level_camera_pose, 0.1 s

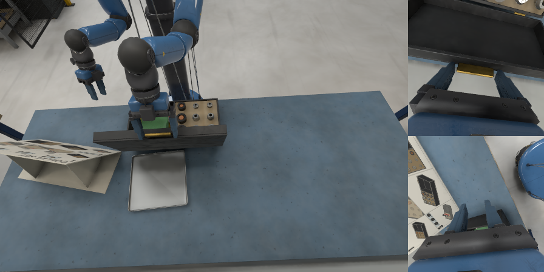R -499 635 548, -6 94 -34, 35 34 87, 40. L -156 483 262, 1 93 -37, 100 0 4, 92. Base. Camera 788, -3 89 46, 100 4 0
R375659387494594466535534587040 L461621315501593463600500504092 B500500500

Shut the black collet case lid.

L461621315501593463600500504087
